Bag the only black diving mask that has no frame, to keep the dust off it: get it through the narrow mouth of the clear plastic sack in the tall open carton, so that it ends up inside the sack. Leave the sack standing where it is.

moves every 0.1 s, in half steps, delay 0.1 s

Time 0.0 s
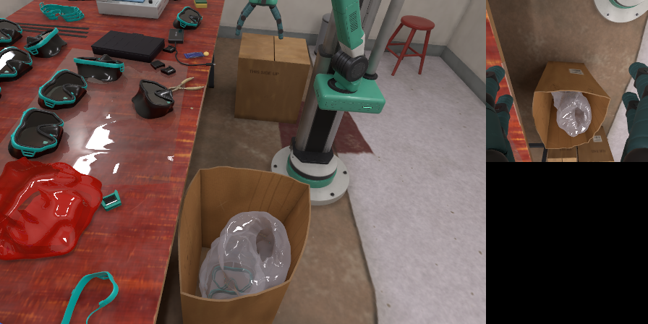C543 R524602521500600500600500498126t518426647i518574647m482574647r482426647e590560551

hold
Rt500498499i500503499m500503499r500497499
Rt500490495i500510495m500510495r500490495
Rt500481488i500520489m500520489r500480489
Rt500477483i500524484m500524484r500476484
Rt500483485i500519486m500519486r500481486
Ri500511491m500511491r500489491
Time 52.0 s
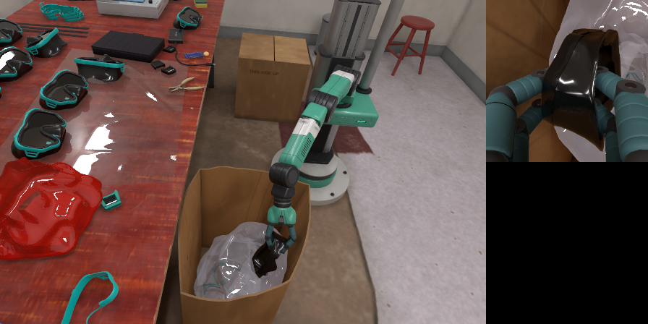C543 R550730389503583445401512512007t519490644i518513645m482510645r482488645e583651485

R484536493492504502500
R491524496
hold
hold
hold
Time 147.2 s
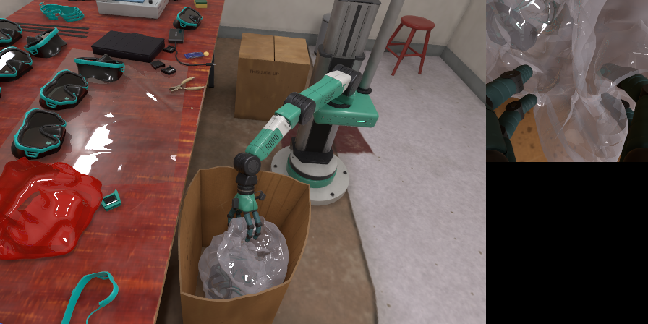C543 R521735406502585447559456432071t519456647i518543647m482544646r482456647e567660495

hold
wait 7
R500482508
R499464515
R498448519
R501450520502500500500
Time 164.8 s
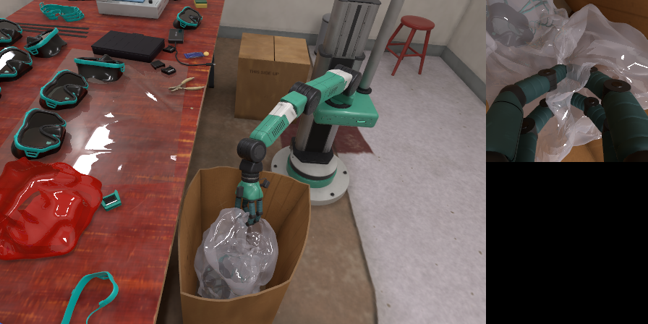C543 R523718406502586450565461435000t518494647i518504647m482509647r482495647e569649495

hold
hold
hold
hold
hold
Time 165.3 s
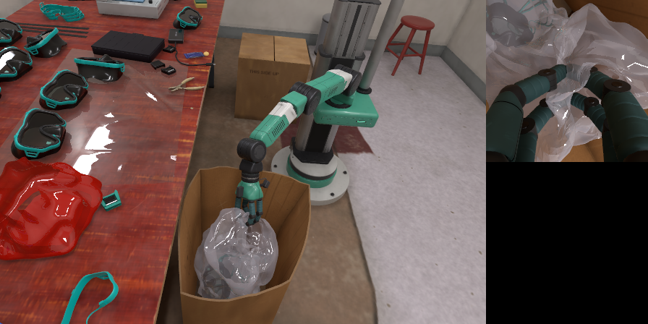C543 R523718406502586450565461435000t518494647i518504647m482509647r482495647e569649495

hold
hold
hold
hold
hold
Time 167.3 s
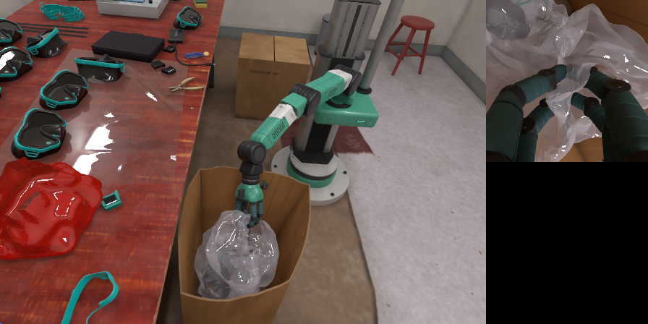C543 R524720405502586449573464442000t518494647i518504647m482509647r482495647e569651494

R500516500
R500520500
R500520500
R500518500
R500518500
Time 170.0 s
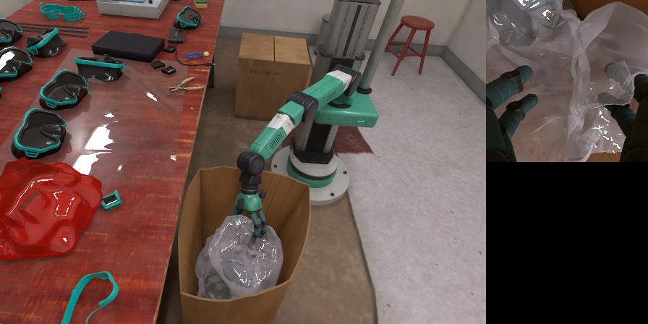C543 R524732405502586449574464443073t518456647i518545646m482544647r482457647e569657494

hold
R506486499
R512472499
R514460499
R513460501
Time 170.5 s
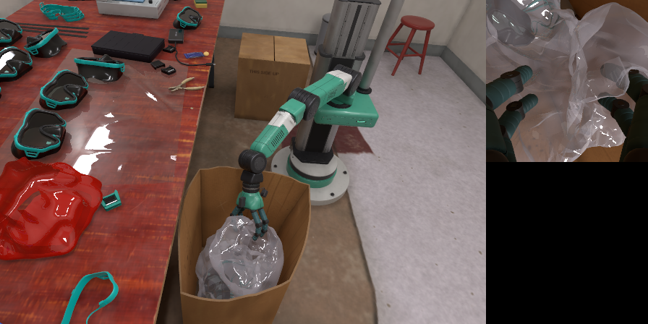C543 R526728405502586448574464443071t518456647i518543647m482544647r482457647e570652494

R511454504
R512444506
R506434507
R502428510
R502422516502504498500
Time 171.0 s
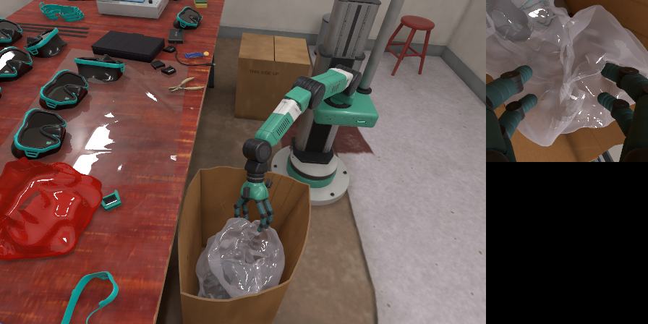C543 R528714406502586448574464443071t518456647i518543647m482544647r482456647e572640495

R501418524503506495500
R504410534504512491500
R504404544506516488500
R506398552505518487500
R506404552505518487500
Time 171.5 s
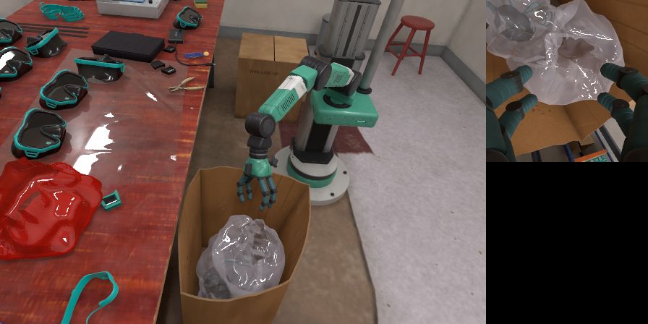C543 R529693415503587451565461434071t518456647i518543647m482544647r482456647e574622503

R504418544506516488500
R505440532504512491500
R502468516
R501488506502502498500
hold
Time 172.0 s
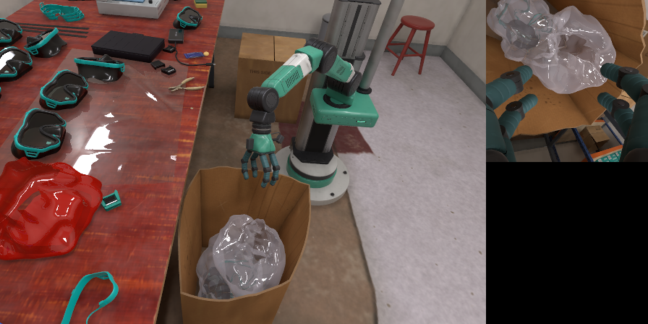C543 R529680422504588453556459428071t518456647i518543647m482544647r482456647e576614508

hold
hold
hold
R500500500
hold
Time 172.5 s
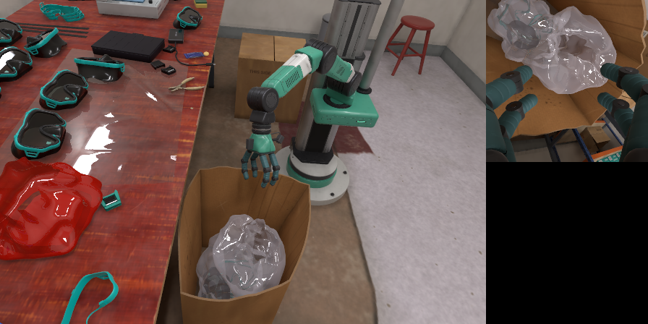C543 R529680422504588453556459428071t518456647i518543647m482544647r482456647e576614508

hold
hold
hold
hold
hold
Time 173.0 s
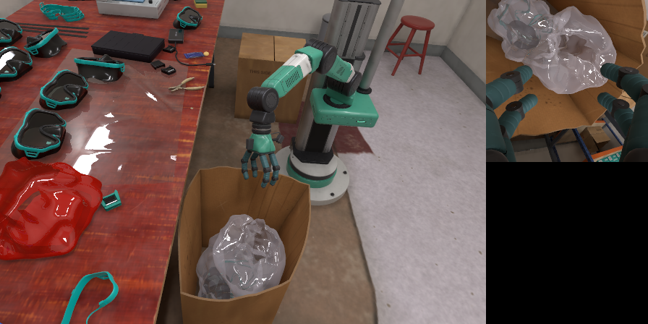C543 R529680422504588453556459428071t518456647i518543647m482544647r482456647e576614508

done
